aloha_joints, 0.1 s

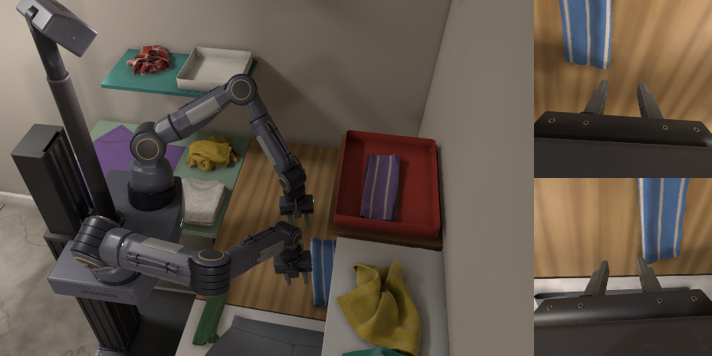R joints 10 78 42 78 -83 60 -35, 568 -34 841, 15 2 -99, 98 13 15, 42. L joints 15 59 19 89 -63 42 -39, 548 194 844, 12 2 -99, -99 -12 -12, 42. Torso joints 595. Base. Camera 647 -918 2154, -13 70 -70, 99 16 -2
[0.264, 1.036, 0.338, 1.551, -1.096, 0.731, -0.676, 0.38, 0.178, 1.355, 0.740, 1.362, -1.454, 1.044, -0.603, 0.38, 0.595, 0.000, 0.000, 0.000]

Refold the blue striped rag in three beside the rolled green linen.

[0.259, 1.129, 0.342, 1.425, -1.070, 0.767, -0.728, 0.38, 0.162, 1.434, 0.735, 1.194, -1.408, 1.065, -0.740, 0.38, 0.595, 0.000, 0.000, 0.000]
